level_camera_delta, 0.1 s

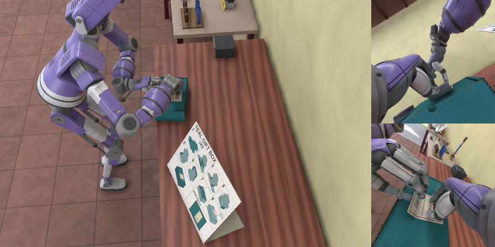R -91 1524 1390, -5 100 3, 27 -1 96, 25, tips 15 27 124, 21 67 126, 4 67 125, -13 67 122. L -154 1495 1390, 88 47 -9, -47 88 4, 26, tips 15 -26 124, 21 -67 125, 4 -67 125, -13 -68 122. Base. Camera 2399, -1 79 62, 100 2 0

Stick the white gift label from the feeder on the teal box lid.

R499506498499500501502t499500500i500499500m500504503r500500500 L499500500500500500501t500501500i500501500m500500500r500500500 B500500500
